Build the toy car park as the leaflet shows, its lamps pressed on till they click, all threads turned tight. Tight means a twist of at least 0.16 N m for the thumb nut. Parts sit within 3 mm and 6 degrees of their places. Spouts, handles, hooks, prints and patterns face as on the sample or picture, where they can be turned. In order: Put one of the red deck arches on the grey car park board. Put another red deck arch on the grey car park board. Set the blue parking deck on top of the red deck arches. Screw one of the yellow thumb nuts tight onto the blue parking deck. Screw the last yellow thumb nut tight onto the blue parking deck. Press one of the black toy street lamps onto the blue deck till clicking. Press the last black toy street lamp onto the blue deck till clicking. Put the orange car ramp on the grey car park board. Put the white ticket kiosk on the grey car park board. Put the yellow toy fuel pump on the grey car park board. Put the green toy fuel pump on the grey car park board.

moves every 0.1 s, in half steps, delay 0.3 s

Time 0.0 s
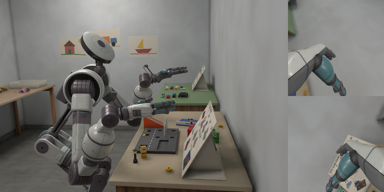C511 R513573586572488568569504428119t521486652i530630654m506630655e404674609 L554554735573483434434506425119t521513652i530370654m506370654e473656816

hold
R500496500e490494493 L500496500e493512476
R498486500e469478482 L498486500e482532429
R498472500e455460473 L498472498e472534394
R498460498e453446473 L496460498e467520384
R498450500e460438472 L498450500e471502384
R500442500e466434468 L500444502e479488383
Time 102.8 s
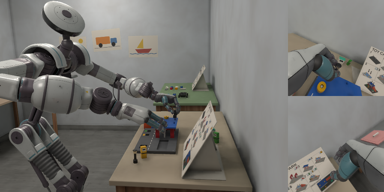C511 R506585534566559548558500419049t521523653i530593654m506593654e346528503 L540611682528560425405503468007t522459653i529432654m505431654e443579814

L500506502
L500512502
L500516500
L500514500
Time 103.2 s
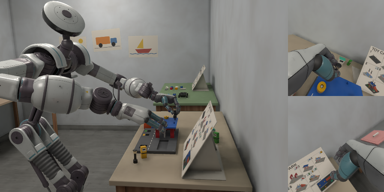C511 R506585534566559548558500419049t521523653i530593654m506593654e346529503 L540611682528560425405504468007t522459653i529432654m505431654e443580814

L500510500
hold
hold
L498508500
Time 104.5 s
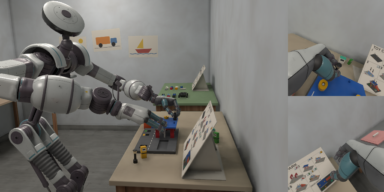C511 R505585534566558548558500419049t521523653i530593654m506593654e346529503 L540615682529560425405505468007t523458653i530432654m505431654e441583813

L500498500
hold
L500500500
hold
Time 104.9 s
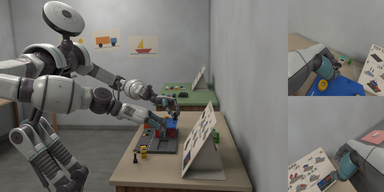C511 R506585534566559548558500419049t521523653i530593654m506593654e346529503 L540615682528561426405504468007t522458653i530432655m505430654e442581813

R500498502t500504500i500499500m500498500 Lt501493498i500505498m501503499
R491490512t500507500i500495500m500495500 Lt500498500i500502500m500501500
R481484523 L500502500t500501500i500499500m500499500
R465500544500502502500t500505500i500495500m500495500
R454524559t500499500i500499500m500499500 Lt500501500i500499500m500498500
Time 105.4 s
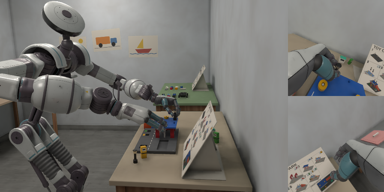C511 R506585534566559548558500419048t521524653i530593654m506593654e346529503 L540615682528561426405504468007t522459653i530432655m505430654e442581813

R448550569500504502500t500507498i500496499m500498499 Li500499500m500498500
R448564569t500501500i500499500m500499500 Lt500503500i500497500m500496500
R448572567498502500500t500502500i500499500 Lt500507500i500492500m500492500
R450574565498502502500t501509498i500494499m500496499 L500498502t500509500i500487500m500489500
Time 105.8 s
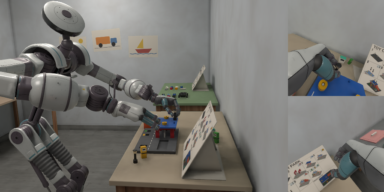C511 R499585542566559547558501418036t522530653i530587654m506587654e343526504 L540615682528561426405504468010t522460653i530431655m505430654e442581813

R450576565500504502500t500499500i500500501m500499500 L496484508t500511500i500486500m500488501
R452578563t500502500i500499500m500499500 L493468518t499499500i500498500m500499501
R450578563500502502500t499494502i500502501 L490452527t499500500i500499500m501500500
R452576563500502502500t500496501 L488440537500504500500t500502500i500498500m500498500
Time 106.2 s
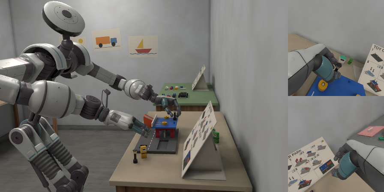C511 R488599556567560544556500417030t522534653i530585654m506585654e343528504 L540615682528561426405504468024t522466653i530423655m505422654e442581813

R454572559500504502500 L487430545498512502500t500508500i500492500m500492500e479422551
R459566556 L487426551498518502500t500510500i500490500m500489500e475406557
R468552542e528532502 L491424556498526504500t500507500
R476536529500500502500 L491426554496528504500t500503500
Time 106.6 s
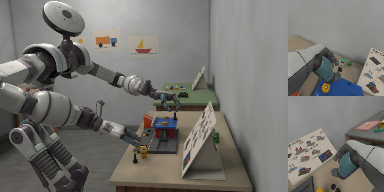C511 R478614568567560543553501415032t521533653i530584655m506584654e348535503 L538606687528561426405504468032t521469653i530417655m506417655e440575819

R489516513 L495438546496524504500t500499500m500499500
L496460532498518504500t500499500
L499478516498510502500
hold
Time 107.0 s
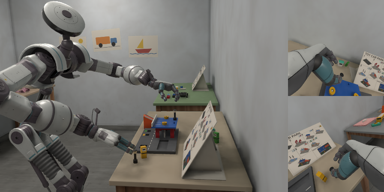C511 R472625577568560542552501415033t522531653i530585655m506584654e353542503 L535591697515560421401502483051t521478653i530408655m506407655e434555829

hold
hold
R510514507500502500500
R517528511
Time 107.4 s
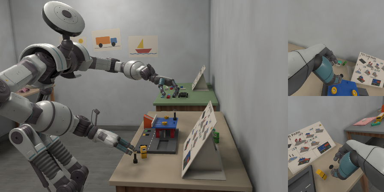C511 R471626578567561542552501415033t522531653i530585655m506584654e353542503 L534586701507559420400500491050t521477653i530407655m506407655e432549832

R525542515
R527544514498500500500t500503500i500497500m500499501
R523542513t500506500i500494500m500496501
R517534513i500494500m500495500
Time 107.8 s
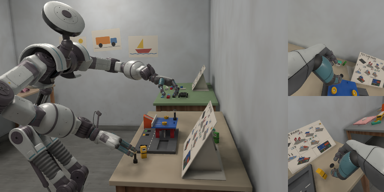C511 R473630579568561541552501414033t522531653i530585655m506584654e356545504 L534586701507559420400500491050t521477653i530407655m506407655e432549832

R510520509t500505500i500494500m500494500
Rt500505500i500494500m500494500
Rt500505500i500494500m500495500
Rt500505500i500494500m500494500
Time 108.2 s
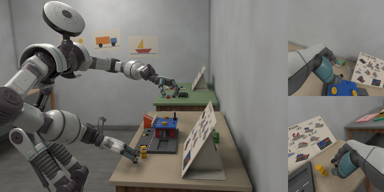C511 R478638582568561541552500414023t522536653i530579655m506580655e363553505 L534586701507559420400500491050t521477653i530407655m506407655e432549832

Rt500505500i500494500m500494500
Rt499505500i500493500m500494500
Rt499501499m500499499
Rt500505498i500497498m500499498
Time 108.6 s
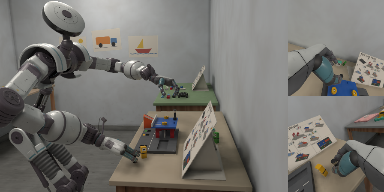C511 R478638582568561541552500414010t522542653i530572655m506574655e364554505 L534586701507559420400500491050t521477653i530407655m506407655e432549832

Rt501510496i499496497m500498498
Rt501512497
Ri500495498m500497499
Ri500494498
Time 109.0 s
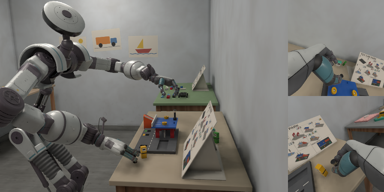C511 R478638582568561541552500414008t522542653i530568655m506572654e364554505 L534586701507559420400500491050t521477653i530407655m506407655e432549832

R500498500
R500482500m500496499
R502462500
R504432504i500493498
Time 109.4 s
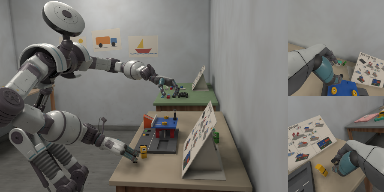C511 R478638582568561541552500414006t522544653i530569654m506572654e364554505 L534586701507559420400500491050t521477653i530407655m506407655e432549832

R507410510
R518402527500496500500t500510497
R534406544500494500500
R548424565498492500500e558512503
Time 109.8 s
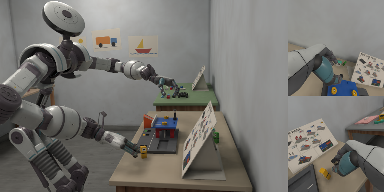C511 R478626583568561541552500414006t522544653i530569655m506571655e361549504 L534586701507559420400500491050t521477653i530407655m506407655e432549832

R560444578498490500500
R567466588498490500500
R567480588498490500500
R567488592498490500500e612548535
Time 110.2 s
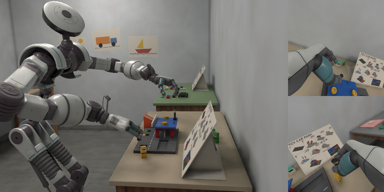C511 R485611593566562543555500417006t522544653i530569655m506571655e366549504 L534586701507559420400500491050t521477653i530407655m506407655e432549832

R567494592498488500500e610542540
R569496592498488500500e608540546
R567498592498490500500e603538550
R567496592498490500500e601532554
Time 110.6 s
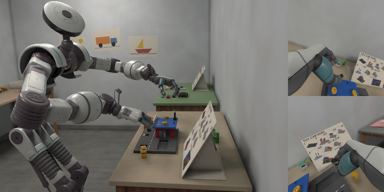C511 R499606611562563547561499421006t522544653i530569655m506571655e387559509 L534586701507559420400500491050t521477653i530407655m506407655e432549832

R567496592500490500500e597528558
R567496590498490500500e593524559
R565496590498490500500e589518561
R565498588498488500500e583514563
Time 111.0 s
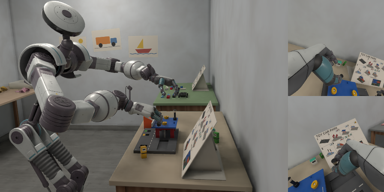C511 R514606633558564551568498427006t522544653i530569655m506571655e414568523 L534586701507559420400500491050t521477653i530407655m506407655e432549832

R561502584498490500500e575514562
R558508577498490500500e565514560
R552514569500492500500e555514555
R537524548500494500500e534516540
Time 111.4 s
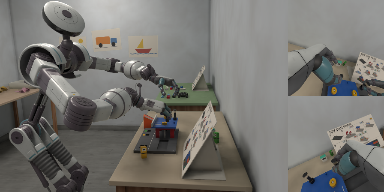C511 R526606649554565554573497432006t522544653i530569655m506571655e428570532 L534586701507559420400500491050t521477653i530407655m506407655e432549832

R520528527e517516525
R506518508
R500508502
hold
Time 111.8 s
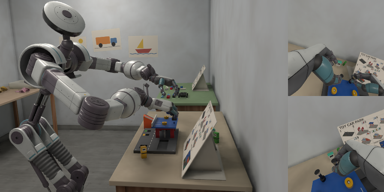C511 R535609662551565556576497436006t522544653i530569655m506571655e439573544 L534586702507559420400500491050t521477653i530407655m506407655e432549832

hold
hold
hold
R500506498
R498514498
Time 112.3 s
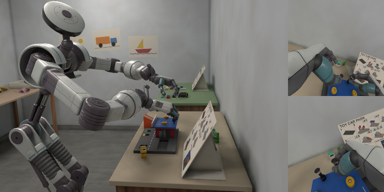C511 R536611662551565557576497435006t522544653i530569655m506571655e440574545 L534586701507559420400500491050t521477653i530407655m506407655e432549832

R500518500
R500516500
hold
hold
hold
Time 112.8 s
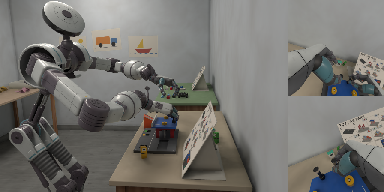C511 R535613662551565557576497435006t522544653i530569655m506571655e439576545 L534586701507559420400500491050t521477653i530407655m506407655e432549832

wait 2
R500510500
R500516500
R500520500e500504502
R500522502
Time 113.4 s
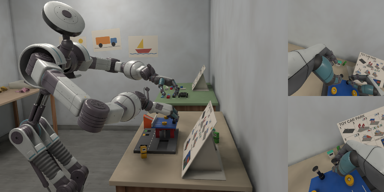C511 R535614662551565557576497435006t522544653i530569655m506571655e439576545 L534586701507559420400500491050t521477653i530407655m506407655e432549832

hold
hold
R500514500
R500508500
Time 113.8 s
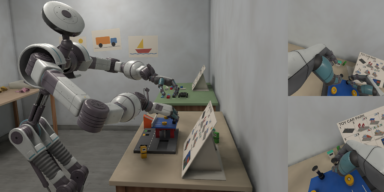C511 R536615662552564557576496435006t523544653i530569655m506571654e439577545 L534585701507559420400500491050t521477653i530407655m506407655e432549832

R500504500
R500500500
R500498500
hold
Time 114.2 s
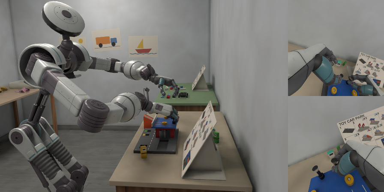C511 R535615662551565557576496435006t523544653i530569655m506571655e439577545 L534586701507559420400500491050t521477653i530407655m506407655e432549832

hold
R500502500t500505499i500497499m500498499 L501500514502498500500
Rt501500500i500499500m501500500 L504500534504494500500
R500502500t500499500i500501500m500501500 L509498561506486500500
L511500581506482500500
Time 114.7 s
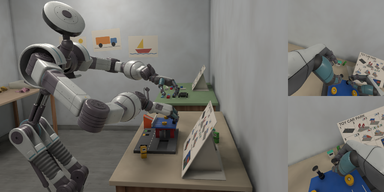C511 R535614662551565557576496435006t522544653i530569655m506572655e439576545 L534586701507559420400500491050t521477653i530407655m506407655e432549832

Rt500499500i500501500m499502500 L513500595508480500500
Ri500501500m500502500 L514500599508478502500
Rt500495499i500506499m500506500 L516498601510476503500
Rt499492499i500511499m500510500 L516500601510476505500
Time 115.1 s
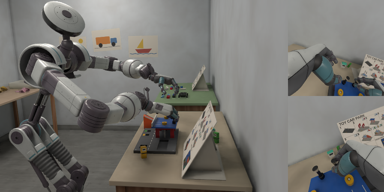C511 R535615662551565557576497435009t523542653i530570655m506572655e439577545 L536586712514562423401500483050t521477653i530407655m506407655e426545836

Rt499490500i500513500m500512500 L516498603510478503500
R500496498t499490500i499512500m500510500 L516500603510478503500
R494484494 L514500601510478505500
R487466487t500499500i500501500m500499500e495476482 L514498599508476504500
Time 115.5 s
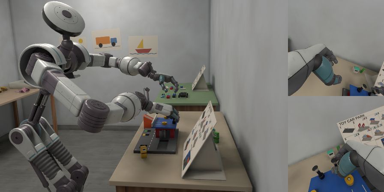C511 R535615662551565557576497435022t522536653i530578654m506580654e439577545 L540585736526567430406500465050t521477653i530407655m506407655e414536841

R479448481t500498500i500502500m500501500e493466476 L515498595508478504500
R473436482t500495500i500505500m500505500e494462474 L513498585508480504500
R470434506498496502500t500492500i500509500m500509500e505468486 L510500565506484502500
R470436534498490502500t500490500i500510500m500510500e518470501 L507500545504490502500
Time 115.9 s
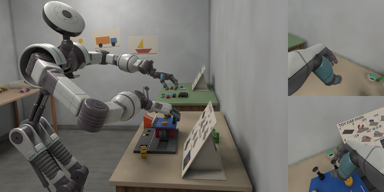C511 R534610660551565557576497435036t521529653i530586654m506586654e438573542 L543585757534572439413500451050t521477653i530407655m506407655e408530843

R475458545496478504500t500489500i500511500m500511500e518468501 L505502522
R484484541494468506500t500490500i500509500m500510500e508466492 L504500508502498500500
R490500533492462506500e503464488
R492500530492462506500m500503500
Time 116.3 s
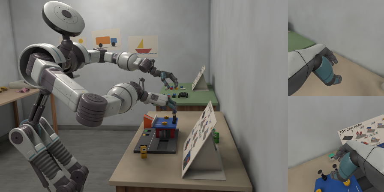C511 R528598662549565558578496438052t521522653i530595654m506595654e439568541 L545585769538574445418500443050t521477653i530407655m506407655e406528843

R495504526492462506500
R494504528492460506500
R494506528492460504500e510454495
R494504528490462503500
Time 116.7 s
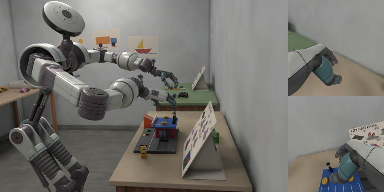C511 R525597670532570563591496458071t521513653i530603654m506604654e441561539 L546585770538575446418501443050t521477653i530407655m506407655e406528844

R492506528490462501500 L500500500
R494504528490462501500
R494506528492462502500e525442513
R494504528490462501500
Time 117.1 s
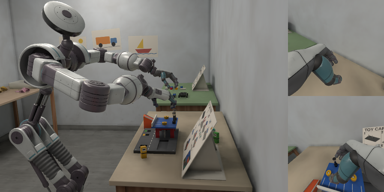C511 R522598676511576564599497487071t521512653i530603654m506604654e444550539 L546585770538575446418501443050t521477653i530407655m506407655e406528844

R492504530490462499500
R492504530490462499500
R492506530490462499500
R494504530490462497500e538424544
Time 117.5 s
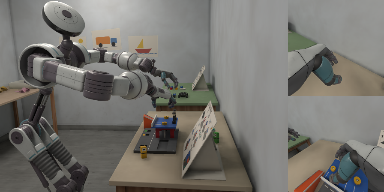C511 R520599681496580560599498511071t521512653i530603654m506604654e448542541 L546585770538575446418501443050t521477653i530407655m506407655e406528844

R492504532492462498500
R492502530490462497500
R492506530490462495500
R492504532492462496500
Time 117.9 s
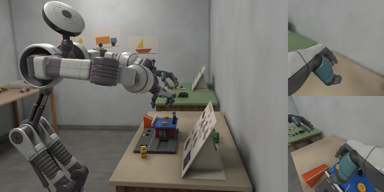C511 R517601687481584551593498537071t521512653i530603654m506604654e455528548 L546585770538575446418501443050t521477653i530407655m506407655e406528844

R488508531492462496500e522530531
R490504531492462494500e522532533
R488506531492462494500
R488504531494462494500
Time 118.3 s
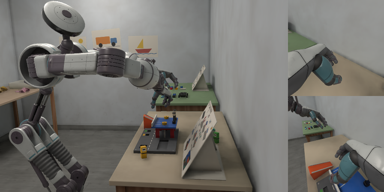C511 R515602694470587538578499563071t521512653i530603654m506604654e462525558 L546586770538575446418501443050t521477653i530407655m506407655e406528844

R486506533494462494500
R488506531494464492500
R488506531494464492500e521520545
R488508531494462492500e521516547
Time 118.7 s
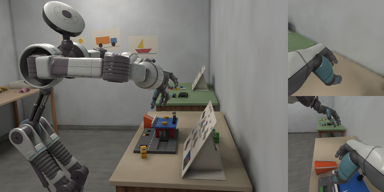C511 R513603699466590527561499579071t521512653i530603654m506604654e465531563 L546585770538575446418501443050t521477653i530407655m506407655e406528844

R486510533495462490500
R484520537497462490500
R483536543496464492500
R481556547496466492500
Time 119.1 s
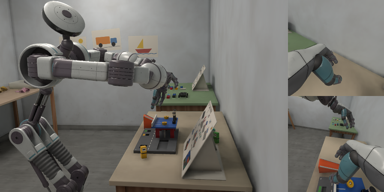C511 R510604705467593514538499593071t521512653i530603654m506604654e469536572 L546585770538575446418501443050t521477653i530407655m506407655e406528843

R479574549498474494500e514542561
R481580543498482496500e509542551
R486568531500492498500e504536536
R491546520500498498500
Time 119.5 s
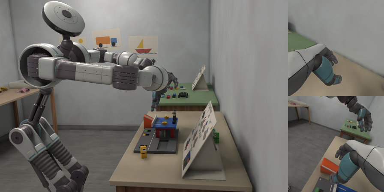C511 R506613714471596503510500600071t521512653i530603654m506604654e474545587 L546585770538575446418501443050t521477653i530407655m506407655e406528843

R496522508
hold
hold
hold
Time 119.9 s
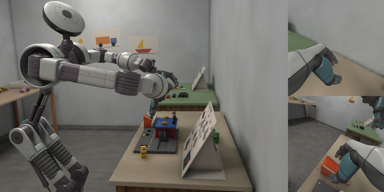C511 R504625719472596501504500600071t521512653i530603654m506604654e474550592 L546585770538575446418501443050t521477653i530407655m506407655e406528844

R498514502
R496528502t500503500i500498500m500498500
R494538502t500506500i500494500m500495500
R494536500
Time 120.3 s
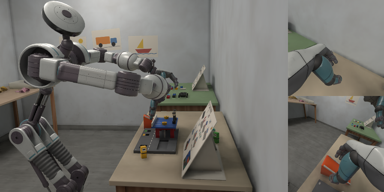C511 R504626720472596501504500600071t521512653i530603654m506604654e474551593 L546585770538575446418501443050t521477653i530407655m506407655e406528844

R494534500t500505500i500495500m500495500
R494528500t500504500i500495500m500495500e498512502
R496516500m500495500e500504502
R500504500t500503500i500495500m500495500e502498502
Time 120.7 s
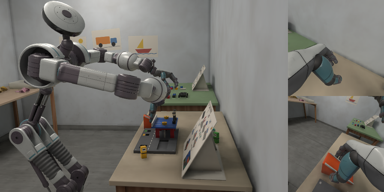C511 R503632720472596501504500600062t521517653i530599654m506600654e474555593 L546586770538575446418501443050t521477653i530407655m506407655e406528844

Rt500503500i500496500m500495500
Rt500504500i500496500m500495500
Rt500499500i500501500m500495500
Rt500503500i500498500m500499500
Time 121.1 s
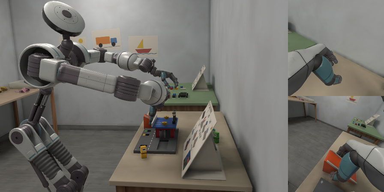C511 R502636720472596501504500600053t521521653i530594654m506594654e473557594 L546585770538575446418501443050t521477653i530407655m506407655e406528844

Rt501513498i500493499m500497499
Rt501523496i500487498m500495498
R500498500t501523495i500486497m500493497
R500482500t502524496i500484497m500491498
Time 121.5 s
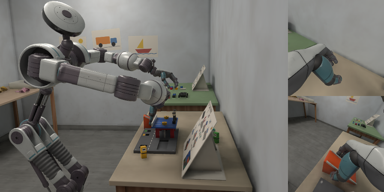C511 R502636720472596501504500600050t521521653i530592654m506591655e473556594 L546585770538575446418501443050t521477653i530407655m506407655e406528844

R500460500
R502430500e507458490
R500406498t502523495e507444486
R500390494500504500500e505432478
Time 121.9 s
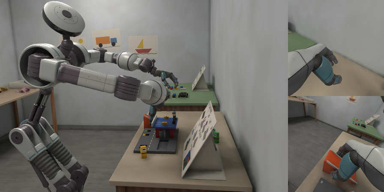C511 R502635720472596501504500600046t521524653i530590654m506591654e474556593 L546586770538575446418501443050t521477653i530407655m506407655e406528844

R501388484500508500500e502430468
R506390470500516500500e495428454
R509396456500522502500e486426439
R511416443500530502500e476428427
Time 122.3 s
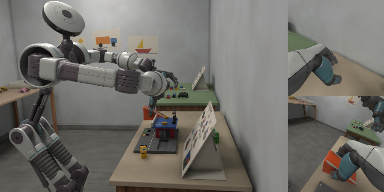C511 R502618719473596502505500600046t521524653i530590654m506591655e475545590 L546585770538575446418501443050t521477653i530407655m506407655e406528844

R512442433500536502500e469436420
R512466429500540500500e465446420
R512480429502540500500e462452426
R510492428500538502500e460456430
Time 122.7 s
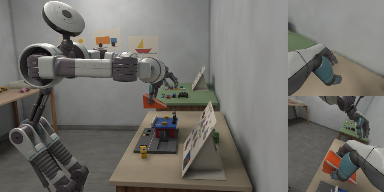C511 R504596710473596506524500597046t521524653i530590655m506591655e471527575 L546586770538575446418501443050t521477653i530407655m506407655e406528844

R512492429500538500500e460454438
R512496429500538500500e457454439
R510498428500540500500
R512496431500540500500
